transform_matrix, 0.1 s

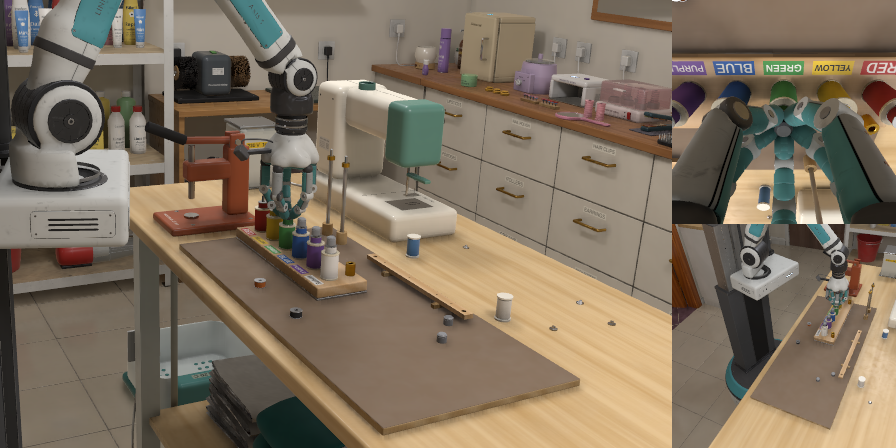R 456 158 911, 1 0 -100, 60 80 1, 11, tips 0 -14 146, 13 -5 146, 8 10 146, -8 11 146, -13 -5 146. Camera 179 -1447 1410, 21 93 -31, 98 -21 5
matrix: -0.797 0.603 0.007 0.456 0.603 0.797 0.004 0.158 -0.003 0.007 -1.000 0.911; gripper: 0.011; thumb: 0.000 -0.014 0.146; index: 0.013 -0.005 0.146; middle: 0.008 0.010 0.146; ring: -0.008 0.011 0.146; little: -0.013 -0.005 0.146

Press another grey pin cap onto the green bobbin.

matrix: -0.795 0.606 0.006 0.455 0.606 0.795 0.003 0.158 -0.003 0.006 -1.000 0.908; gripper: 0.012; thumb: 0.000 -0.015 0.146; index: 0.014 -0.004 0.146; middle: 0.008 0.011 0.146; ring: -0.007 0.011 0.146; little: -0.013 -0.004 0.146
